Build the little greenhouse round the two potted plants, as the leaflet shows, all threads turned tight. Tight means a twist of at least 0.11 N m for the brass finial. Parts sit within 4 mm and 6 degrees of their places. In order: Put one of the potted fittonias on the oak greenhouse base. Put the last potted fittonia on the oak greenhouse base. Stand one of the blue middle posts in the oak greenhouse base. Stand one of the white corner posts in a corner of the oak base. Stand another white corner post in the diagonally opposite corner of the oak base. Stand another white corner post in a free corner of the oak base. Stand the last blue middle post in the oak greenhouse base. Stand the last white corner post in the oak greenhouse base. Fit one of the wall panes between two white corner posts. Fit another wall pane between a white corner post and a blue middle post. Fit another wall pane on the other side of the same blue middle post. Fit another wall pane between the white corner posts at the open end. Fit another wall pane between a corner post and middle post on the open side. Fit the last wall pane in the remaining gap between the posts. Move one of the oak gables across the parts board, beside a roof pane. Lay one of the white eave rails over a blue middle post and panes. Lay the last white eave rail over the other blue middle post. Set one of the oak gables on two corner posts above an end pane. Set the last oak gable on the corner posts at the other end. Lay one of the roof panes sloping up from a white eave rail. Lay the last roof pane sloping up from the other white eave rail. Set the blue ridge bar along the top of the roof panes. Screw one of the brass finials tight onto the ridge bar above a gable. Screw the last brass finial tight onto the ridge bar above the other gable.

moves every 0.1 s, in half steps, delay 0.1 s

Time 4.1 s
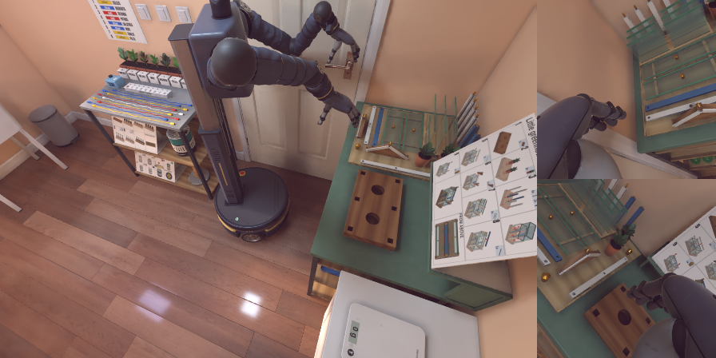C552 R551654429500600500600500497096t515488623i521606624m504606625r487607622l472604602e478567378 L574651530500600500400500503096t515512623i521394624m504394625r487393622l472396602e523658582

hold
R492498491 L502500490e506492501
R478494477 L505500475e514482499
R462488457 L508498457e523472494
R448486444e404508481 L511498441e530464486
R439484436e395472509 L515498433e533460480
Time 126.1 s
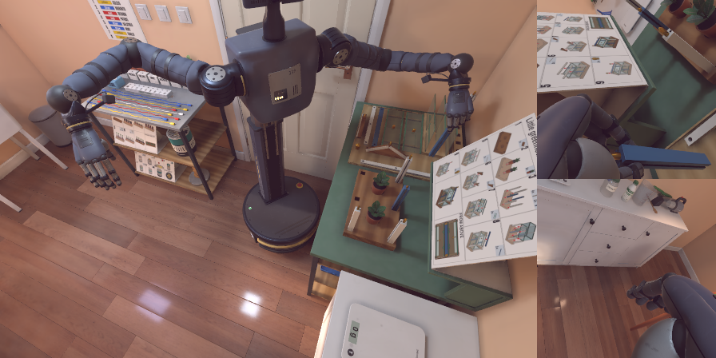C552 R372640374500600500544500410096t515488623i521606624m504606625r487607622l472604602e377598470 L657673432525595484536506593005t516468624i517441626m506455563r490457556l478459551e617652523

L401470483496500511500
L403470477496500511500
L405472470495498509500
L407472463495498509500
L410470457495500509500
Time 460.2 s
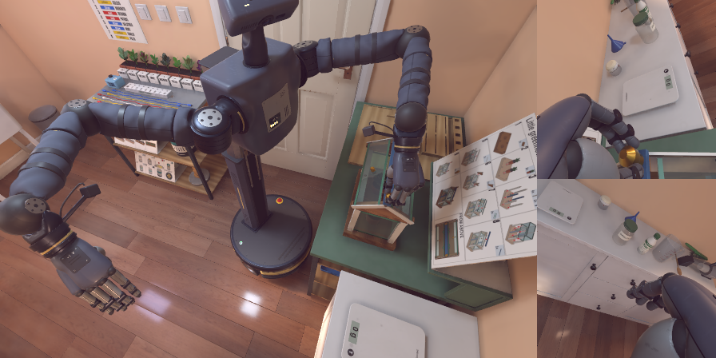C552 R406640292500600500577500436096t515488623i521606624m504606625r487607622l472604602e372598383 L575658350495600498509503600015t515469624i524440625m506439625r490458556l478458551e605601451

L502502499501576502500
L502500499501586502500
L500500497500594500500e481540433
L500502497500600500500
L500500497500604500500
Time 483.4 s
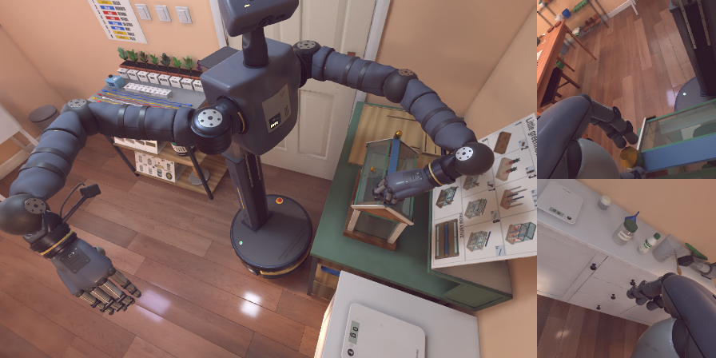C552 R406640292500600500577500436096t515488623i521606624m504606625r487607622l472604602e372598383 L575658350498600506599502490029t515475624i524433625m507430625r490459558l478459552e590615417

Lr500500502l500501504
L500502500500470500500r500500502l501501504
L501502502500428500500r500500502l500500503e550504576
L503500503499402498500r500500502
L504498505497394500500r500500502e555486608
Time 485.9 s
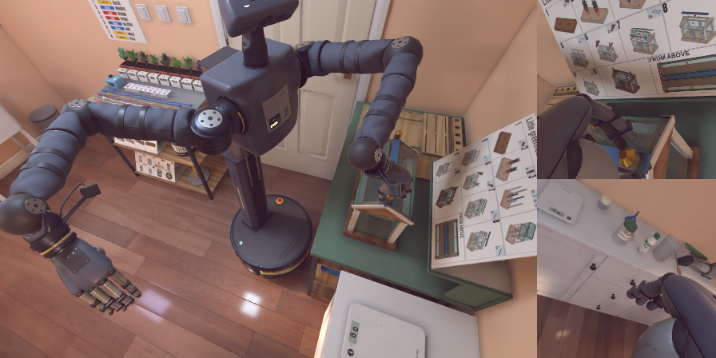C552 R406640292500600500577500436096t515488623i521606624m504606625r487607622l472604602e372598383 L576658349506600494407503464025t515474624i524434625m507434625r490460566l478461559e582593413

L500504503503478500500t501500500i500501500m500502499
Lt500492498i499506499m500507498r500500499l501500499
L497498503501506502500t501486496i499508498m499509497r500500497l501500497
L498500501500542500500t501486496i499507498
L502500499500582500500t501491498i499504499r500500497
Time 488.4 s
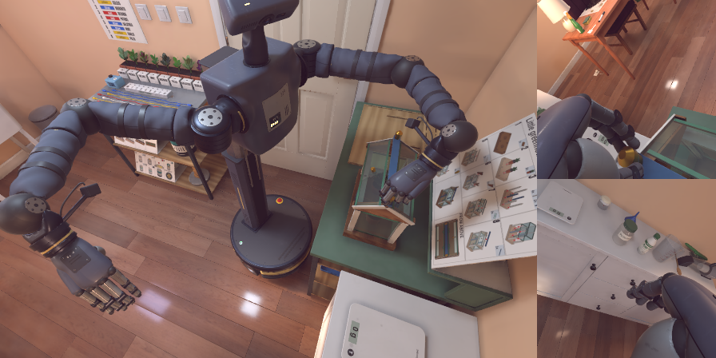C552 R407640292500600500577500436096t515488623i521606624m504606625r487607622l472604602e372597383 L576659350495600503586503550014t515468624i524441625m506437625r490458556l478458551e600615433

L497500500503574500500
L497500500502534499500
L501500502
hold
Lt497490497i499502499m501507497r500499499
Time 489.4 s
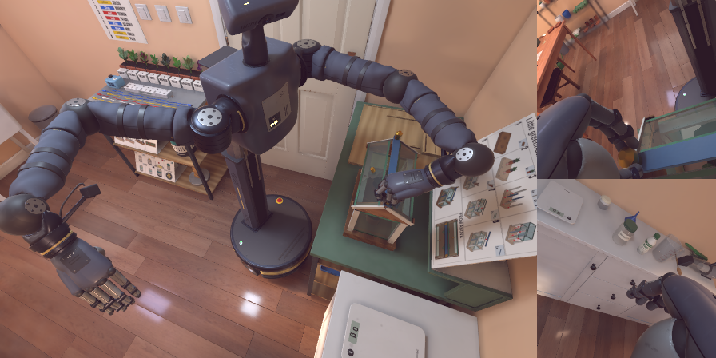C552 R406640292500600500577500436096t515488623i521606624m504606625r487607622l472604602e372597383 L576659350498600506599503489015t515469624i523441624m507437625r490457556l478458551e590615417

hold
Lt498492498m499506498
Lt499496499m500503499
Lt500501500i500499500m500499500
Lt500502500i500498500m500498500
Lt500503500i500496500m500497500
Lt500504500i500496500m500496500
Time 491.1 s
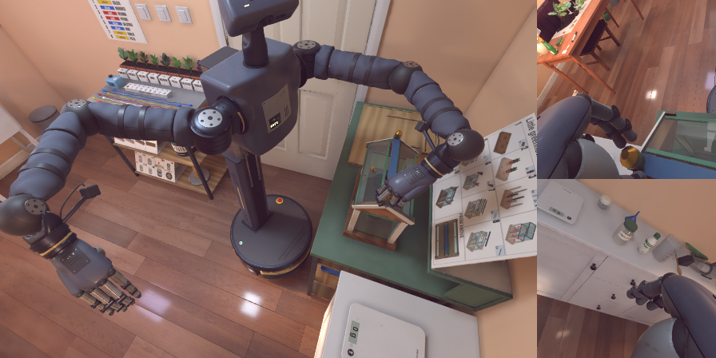C552 R407640292500600500577500436096t515488623i521606624m504606625r487607622l472604602e372598383 L576659349497600505592501540032t515477625i523430626m507429625r490460566l479461559e598616429

L498498501498396501500e531462591
L496498498497406500500e516440567
L497498500497418500500
L498500501498426501500e496430527
L498500501498430501500
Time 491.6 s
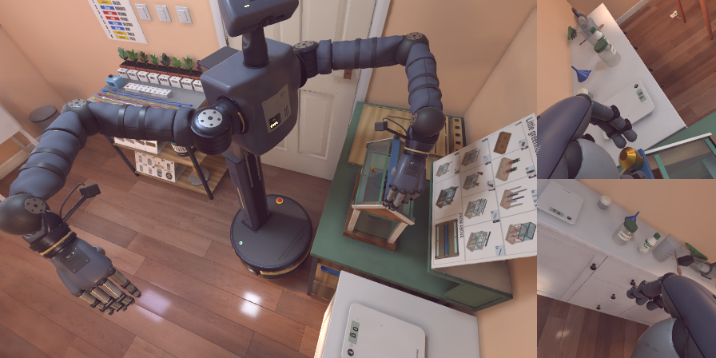C552 R406640292500600500577500436096t515488623i521606624m504606625r487607622l472604602e372598383 L575659349495600500530502595032t515477625i523430626m507429625r490460566l478461560e605604448

L498500501498432501500e487448500
L497500500500430500500e496492493
L499500498500420500500e501524479
L502498499499410498500
L502500499499402498500
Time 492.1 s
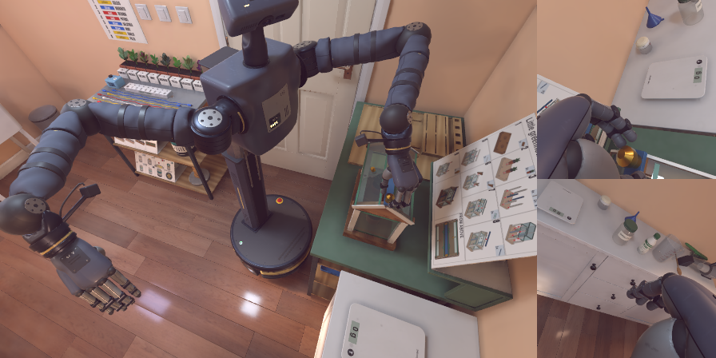C552 R406640292500600500577500436096t515488623i521606624m504606625r487607622l472604602e372598383 L575659350495600496463502593032t515477625i523430626m507429625r490460566l478461560e603596447

L500498497499398498500
L497498497500396500500e457488411
L499500498502398499500
L500500500502398499500e443492409
L498500501502396499500
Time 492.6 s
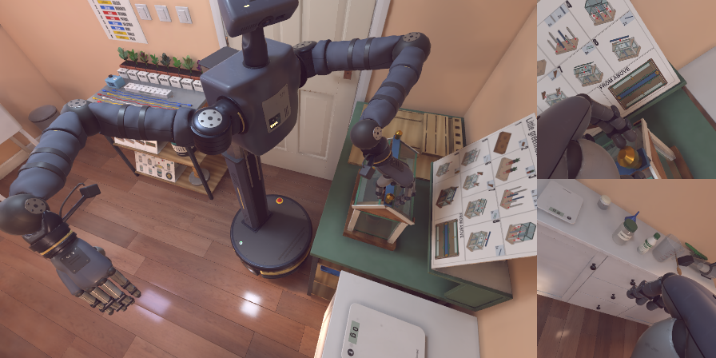C552 R406640292500600500577500436096t515488623i521606624m504606625r487607622l472604602e372598383 L575659349501600493404503526032t515477625i523430626m507429625r490460566l478461560e594595428

L500498500502396499500e439506420
L497502500501400502500t500496500i500503500m500503500
L497500500501432502500t500494500i500506500m500505500e471532459
Lt500494500m500505500
L503500503500496500500t500494500i500506500m500505500
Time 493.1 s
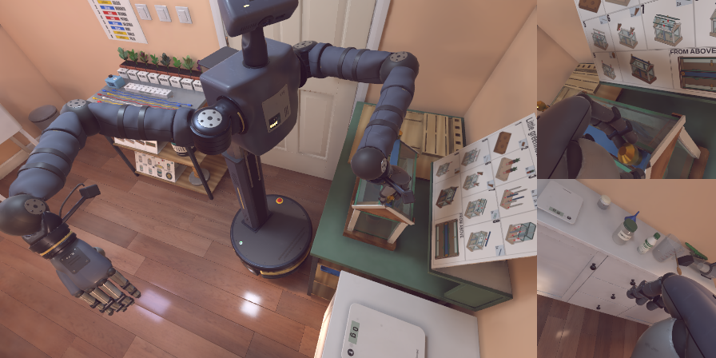C552 R406640292500600500577500436096t515488623i521606624m504606625r487607622l472604602e372598383 L575659349506600496413503451025t515473625i523434626m507432626r490460566l478461560e582598410

L501500504500500500500t500495500i500506500m500499500
Lt500495500i500506500
Lt500497499i500502499m500502499
Lt501490497i499505498m499507498r500500498l500500498
Lt502483494i498509496m499510497r500500497
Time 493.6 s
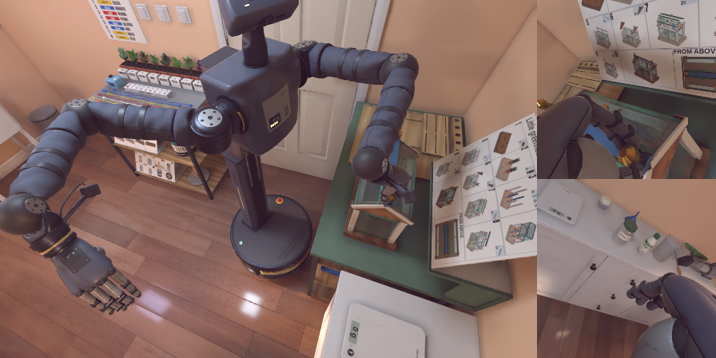C552 R406640292500600500577500436096t515488623i521606624m504606625r487607622l472604602e372598383 L575659349506600496413503450018t515469625i524438626m507433625r490460566l478461560e582599410

Lt502482494i498510497m499509497l501500497
Lt502487496i499508498m500506498r500500497
Lr500500497l501499497
L500500500500502500500r500500497
L500500500500534500500r500500497l500500498e510474518
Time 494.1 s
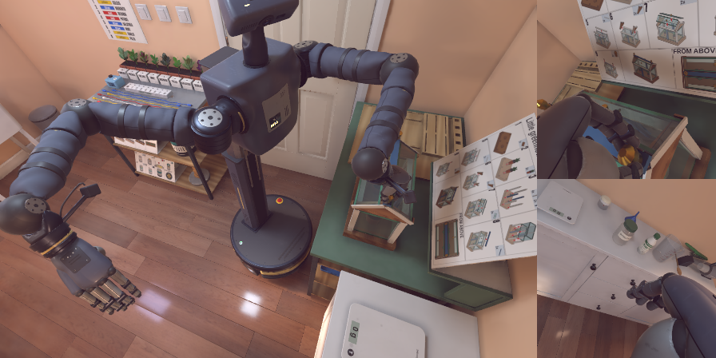C552 R407640292500600500577500436096t515488623i521606624m504606625r487607622l472604602e372598383 L575659349506600496413503451015t515467624i524439626m506436625r490460561l479460556e582599410

L501500502500576500500r500500497l500500498e527454545
L501500504500598500500
L501500504501604502500t501486495i498508497m500506498r500499498l500499498
L501500502501604502500t501484495i498509497m500507498l500499498
L502500499500604500500t501483494i498510496m500508497
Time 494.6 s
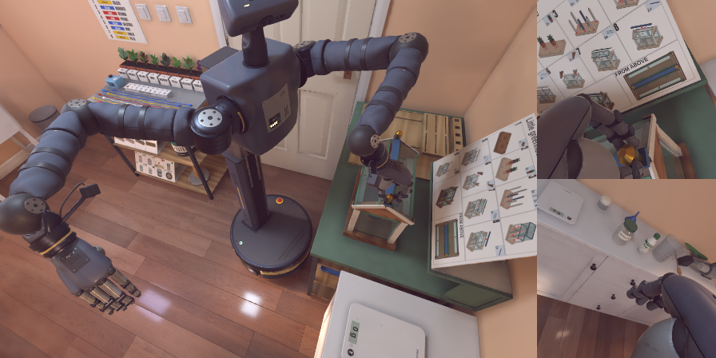C552 R406640292500600500577500436096t515488623i521606624m504606625r487607622l472604602e372598383 L575659349502600494401503514015t516467624i524439626m506436625r490460558l479460553e590592422

L502500499500606500500t501482493m500509497r499499499l500499499
L501500502498604501500l500499499e543518589
L501500502498596501500m500508497r499499499
L503500500500586503500
L503500497500580503500
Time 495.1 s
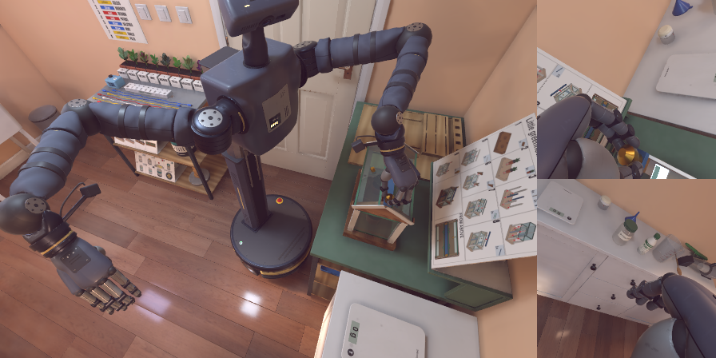C552 R407640292500600500577500436096t515488623i521606624m504606625r487607622l472604602e372598383 L575659350497600496461503592014t516467624i524440625m506437625r490458556l478458551e602596444

L503500497498576501500t500482494r500498499
L502500499500572500500
L502500499501570502500e505530496
L502500499501574502500
L502500499500576500500
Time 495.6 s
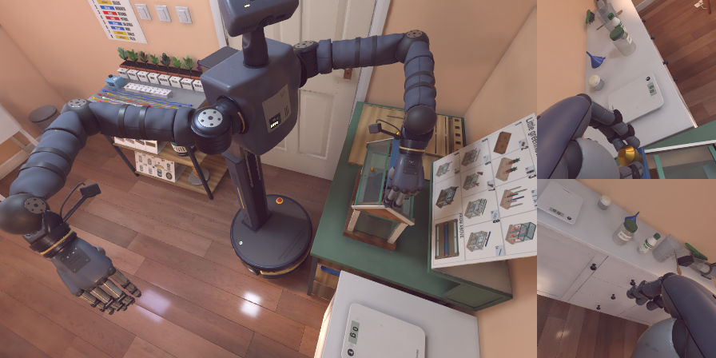C552 R407640292500600500577500436096t515488623i521606624m504606625r487607622l472604602e372598383 L575659350494600500528502596014t515467624i524440625m506437625r490457556l478458551e605603450

L502500499500584500500
L500500497501596502500e479538427
L499500498501604502500
L497500497500606500500
L497500497502606499500e439502392
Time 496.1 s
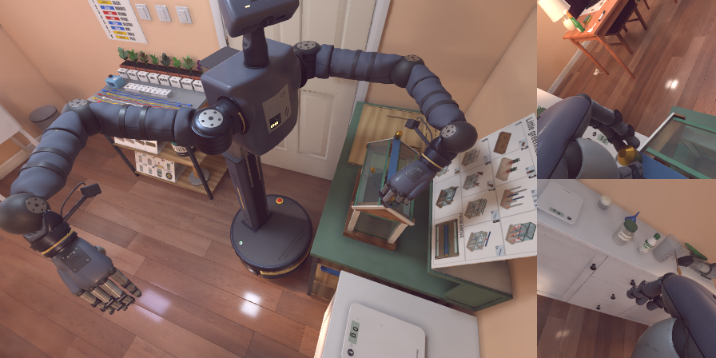C552 R407640292500600500577500436096t515488623i521606624m504606625r487607622l472604602e372598383 L576659350495600504591503542014t515467624i524440625m506437625r490457556l478458551e601614435

L499500498502606499500
L497498500503584500500
L496498501504542499500
hold
hold
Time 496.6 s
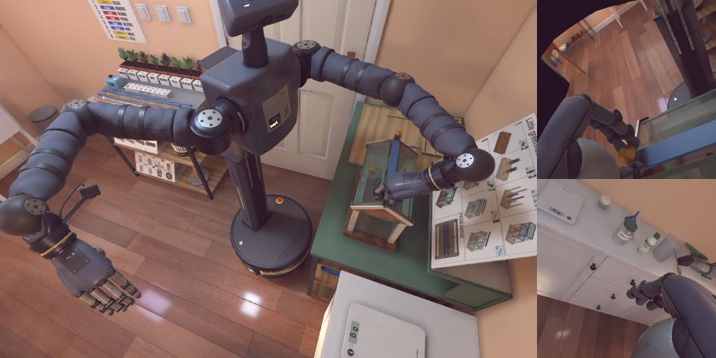C552 R406640292500600500577500436096t515488623i521606624m504606625r487607622l472604602e372598383 L575659349498600506597503477014t516467624i524440625m506437625r490457556l478458551e587615413

hold
Lt498482493
hold
hold
hold
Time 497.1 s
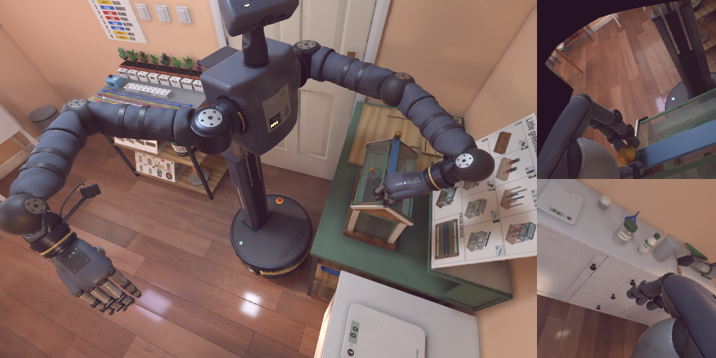C552 R406640292500600500577500436096t515488623i521606624m504606625r487607622l472604602e372598383 L576659349499600507597503477014t516467624i524440625m506437625r490457556l478458551e587615413

Lt498491498i499505499m500504499
L500498500t501500500i500500501m500501500
Lt500501500i500498500m500499500
Lt500502500i500497500m500497500
Lt499503499i500496499m500496499
Lt499507500i500492500m500493500r500501502l500501501
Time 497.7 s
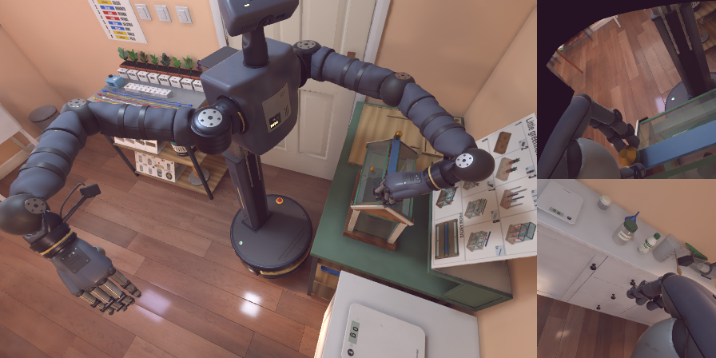C552 R406640292500600500577500436096t515488623i521606624m504606625r487607622l472604602e372598383 L576659349499600507597503477019t517470624i524437626m506435625r490457556l478458551e586614413

Lt499507500m500495500r500504504l501503503
Lt499505500r500501505l500501504
Lr500501503l500501503
Lr500500506l501501506
hold
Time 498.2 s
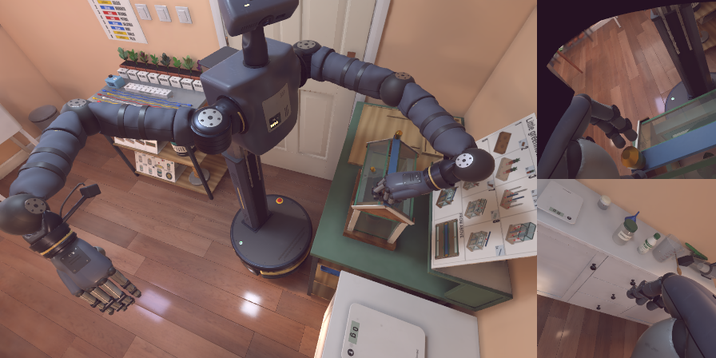C552 R406640292500600500577500436096t515488623i521606624m504606625r487607622l472604602e372598383 L575659349499600507597502477033t515477624i524430626m506429625r490459560l478460554e586614413

Lr500500504
Lr500500502
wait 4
L501500502
hold
hold
hold
L500500500499470498500
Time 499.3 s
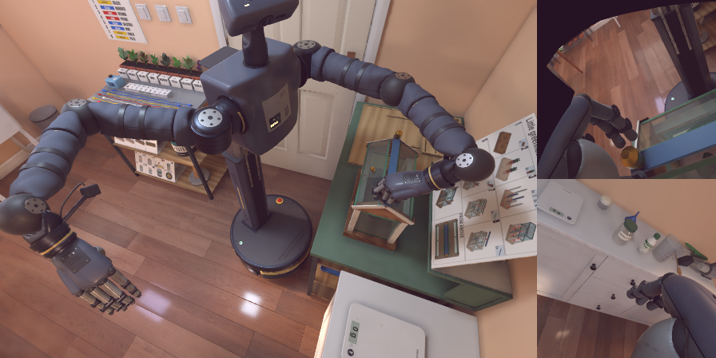C552 R407640292500600500577500436096t515488623i521606624m504606625r487607622l472604602e372598383 L576659350499600507597502477033t515477624i524430626m506429625r490460566l479461559e587614413

L501500502499438498500e552504563
L501500504498426501500
L501500504498424501500e552500582
L501500502498424501500
L500498500498428501500t500497501i500505500m500503501
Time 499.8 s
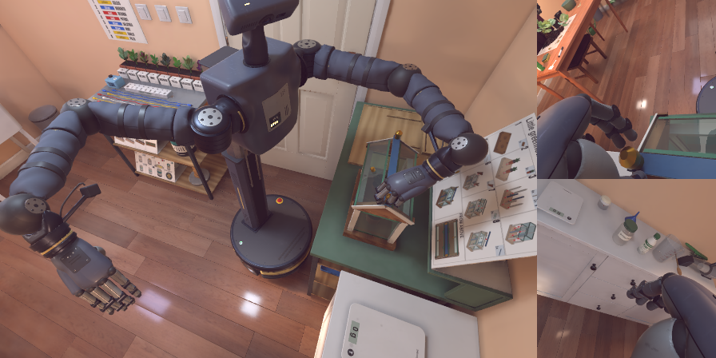C552 R407640292500600500577500436096t515488623i521606624m504606625r487607622l472604602e372598383 L576659350497600506597502526033t515477624i524430626m506429625r490460566l479461559e597615427

Re502500499 L497498500498456501500t500496501i500506500m500504501e521492547
L498498501498484501500i500506500m500504500
Lt500494500i500506500m500506500
L502500499t499494500i500506500m500506500
Lt499494500i500506500
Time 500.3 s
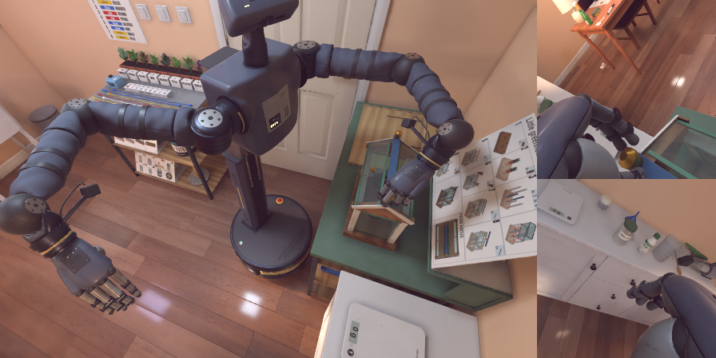C552 R406640292500600500577500436096t515488623i521606624m504606625r487607622l472604602e372598383 L575659350494600504582503557023t516473625i524436626m506434625r490460566l479461559e602614437

Lt499500500i500506500m501506500
Lt500496499i499502499m500502499
Lt501488497i499504498m500504498r500500499l500500499
Lt501479493i498506497m499506496r500500497l500500498
Lt502476492i498510497m500510496l501500497
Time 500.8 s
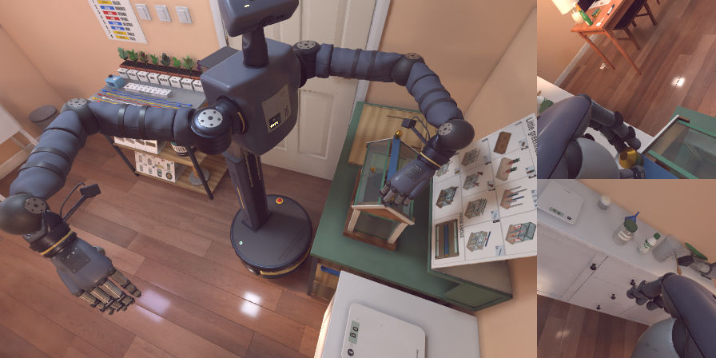C552 R406640292500600500577500436096t515488623i521606624m504606625r487607622l472604602e372598383 L575659350494600503582503556016t515471625i524441626m506438626r490460566l479461559e602614437

Lt501478492r500500497
L500498500499504498500i498511496m500511495r500500497l501499497
L500500500499524498500i498510496
L499500498500546500500r500500497l500500498
L499498498503556500500m499510496r500499497l500500498
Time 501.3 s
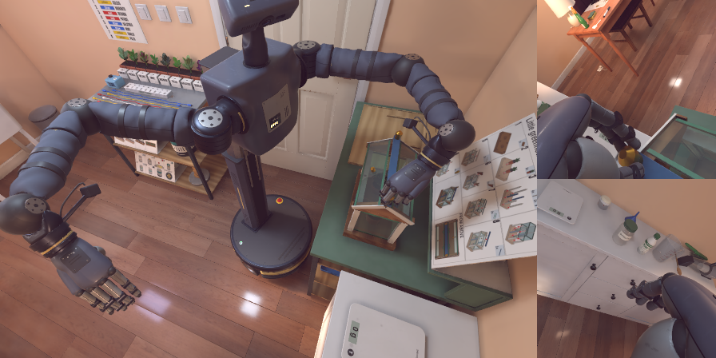C552 R407640292500600500577500436096t515488623i521606624m504606625r487607622l472604602e372598383 L576659350495600503586502550014t516469625i524442626m506438625r490460561l479461555e601615436

L499498498502560499500
L499498498500560500500e463494437
Re499506498 L500498500500556500500t498480493i498511496r500499498l500499498
L500498500500536500500
Lt495480493
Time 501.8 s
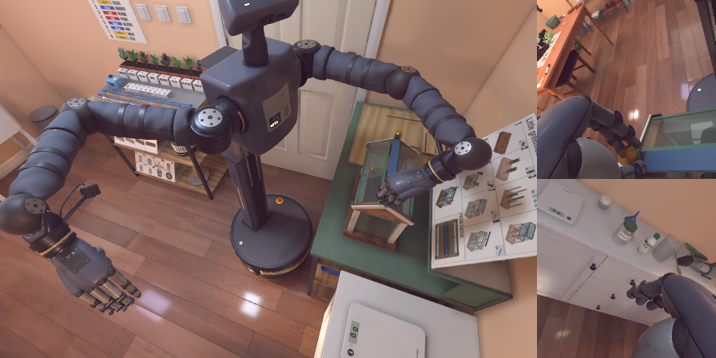C552 R407640292500600500577500436096t515488623i521606624m504606625r487607622l472604602e372598383 L576659350497600505600503500013t520468624i524441626m505440625r490459558l479460553e593615420

Lt494480493m501507497r499499499l500499499
hold
L500498503
Lt492480493r500499499l500499500
hold
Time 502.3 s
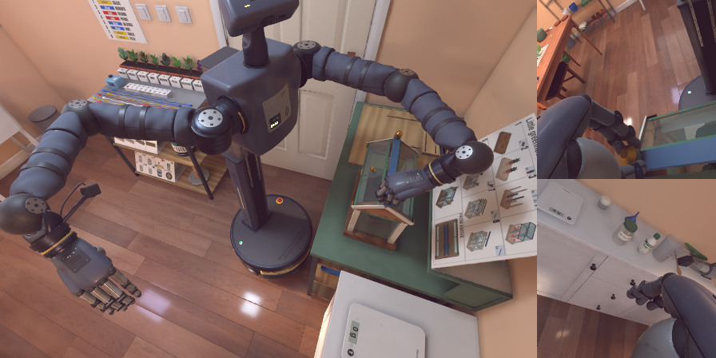C552 R407640292500600500577500436096t515488623i521606624m504606625r487607622l472604602e372598383 L576659350498600506600503495013t520468624i524441626m506440625r490458556l478459551e591615418

hold
hold
hold
Lt492480493m500508496
hold
hold
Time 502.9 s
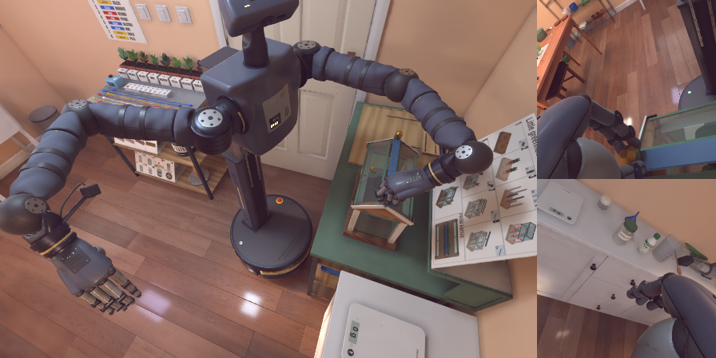C552 R407640292500600500577500436096t515488623i521606624m504606625r487607622l472604602e372598383 L576659350498600506600503495013t518468625i524441626m505439625r490457556l478458551e591615419

Lt496490497i499505498m500505498
Lt501500500i500500501m500501500
Lt501502500i500498500m500499500
L500498500t500503500i500498500m500497500
Lt499503500i500496499m500496500
Lt498507500i500490500m501492500r500501502l500501501
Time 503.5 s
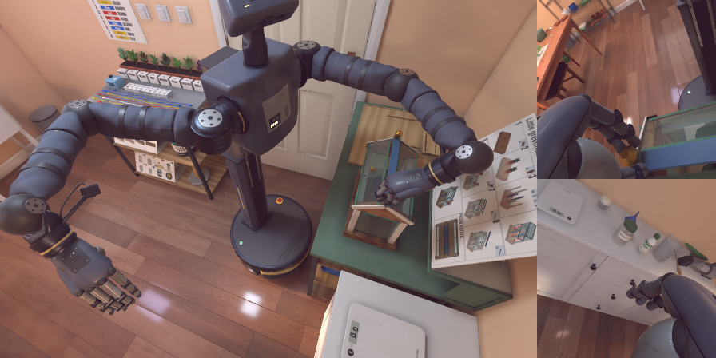C552 R407640292500600500577500436096t515488623i521606624m504606625r487607622l472604602e372598383 L576659350498600506600503495019t519471625i525438626m505437625r490457556l478458551e591615418

Lt497507500i499491500r500503504l501502505
Lt497504500r500501505l500501503
Lr500501503l501502506
Lr500500502
Lr500500502
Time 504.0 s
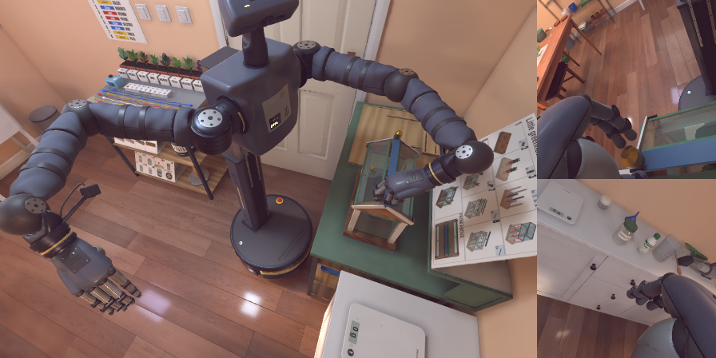C552 R407640292500600500577500436096t515488623i521606624m504606625r487607622l472604602e372598383 L576659350498600506600503495033t516477625i524429626m506429625r490459561l478460556e591615418

Lr500500502
Lr500500502l500500502
Lr500500502
Lr500500502
Lr500500502
hold
L500500500500486500500r500501501
L501500502500462500500e528500540
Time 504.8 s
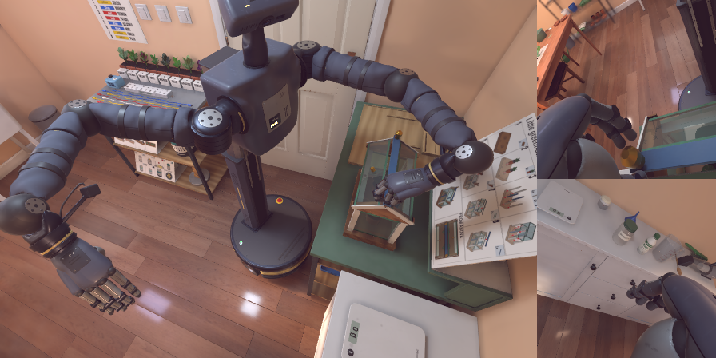C552 R406640292500600500577500436096t515488623i521606624m504606625r487607622l472604602e372598383 L576659350498600506600503496033t516477625i524429626m506429625r490459565l478461560e591615418

L501500502500446500500
L501498504500440500500
L500498503500454500500t499493500i500507500m500505500e528496550
L500498500498478501500
Lt500493500i500507500m500505500
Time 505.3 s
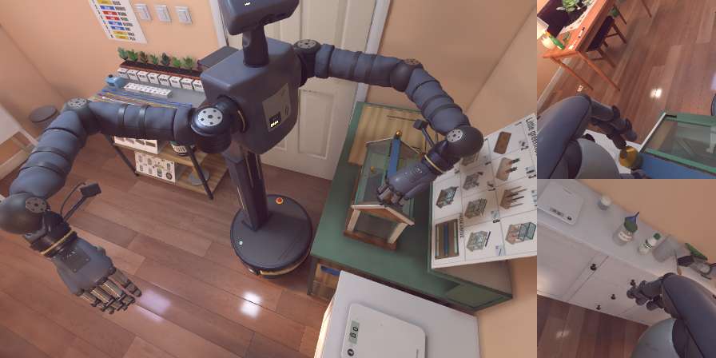C552 R407640292500600500577500436096t515488623i521606624m504606625r487607622l472604602e372598383 L576658350496600505593502538027t515474625i524432626m506432625r490460566l478461560e599615431

L499502498t500494499i500507499m500505500
Lt500499499i500507499m500505500
Li500506500m500505500
Lt500494499i500501500m500501499
Lt501485496i499503498m500503498r500499498l501500498
